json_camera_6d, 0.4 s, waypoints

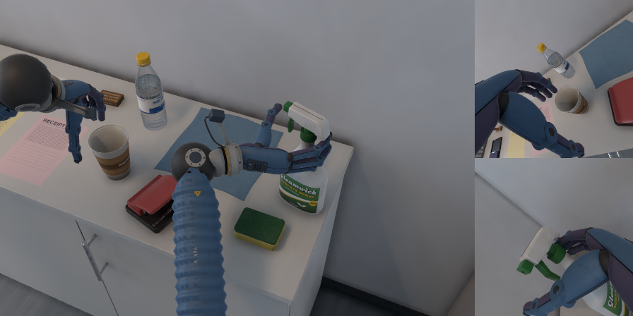R 127 -69 1008, 61 -60 52, 79 53 -31, 102, tips 15 -17 141, 23 100 142, 6 99 142, -10 100 137. L -295 -45 995, 2 67 74, -15 74 -66, 99, tips 15 16 141, 23 -98 142, 6 -99 142, -10 -99 138. Camera 917, -2 -67 -74
{"right": {"position": [0.127, -0.069, 1.008], "rotation": [0.092, -0.600, -0.795, 0.788, 0.532, -0.310], "gripper": 0.102, "thumb": [0.015, -0.017, 0.141], "index": [0.023, 0.100, 0.142], "middle": [0.006, 0.099, 0.142], "ring": [-0.010, 0.100, 0.137]}, "left": {"position": [-0.295, -0.045, 0.995], "rotation": [0.988, 0.099, -0.118, -0.152, 0.736, -0.660], "gripper": 0.099, "thumb": [0.015, 0.016, 0.141], "index": [0.023, -0.098, 0.142], "middle": [0.006, -0.099, 0.142], "ring": [-0.010, -0.099, 0.138]}}

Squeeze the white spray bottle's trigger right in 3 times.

{"right": {"position": [0.127, -0.069, 1.008], "rotation": [0.084, -0.607, -0.790, 0.783, 0.530, -0.324], "gripper": 0.074, "thumb": [0.015, -0.005, 0.142], "index": [0.023, 0.083, 0.142], "middle": [0.006, 0.083, 0.142], "ring": [-0.010, 0.083, 0.137]}, "left": {"position": [-0.295, -0.045, 0.995], "rotation": [0.988, 0.102, -0.114, -0.152, 0.733, -0.662], "gripper": 0.099, "thumb": [0.015, 0.016, 0.141], "index": [0.023, -0.099, 0.142], "middle": [0.006, -0.099, 0.142], "ring": [-0.010, -0.099, 0.138]}}
